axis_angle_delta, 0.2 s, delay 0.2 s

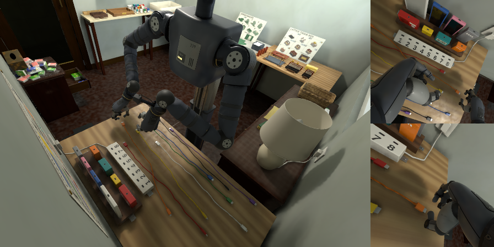R 359 -261 42, 0 1 -100, 98 -19 0, 12, tips 17 28 107, 18 67 108, 6 44 74, -10 40 66, -22 39 60. L 394 -10 240, -9 -79 -60, -58 -45 68, 15, tips 15 -26 124, 15 -67 126, 6 -44 74, -10 -40 66, -21 -39 60. Base. Camera 708 497 856, -56 -42 -72, -69 71 12

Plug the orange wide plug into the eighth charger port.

right position: 0.2 0.6 -2.8; rotation: 0.04 -0.14 -0.99 3.1; thumb: 0.0 0.0 0.0; index: -0.1 0.0 0.0; middle: 0.0 0.0 0.0; ring: 0.0 0.0 0.0; little: 0.0 0.0 0.0
left position: 0.0 0.0 0.0; rotation: 0.39 -0.34 -0.86 0.1; gripper: 1.5; thumb: 0.0 0.0 0.0; index: -0.1 0.0 0.0; middle: 0.0 0.0 -0.1; little: 0.0 0.0 0.0
base: 0.0 0.0 0.0
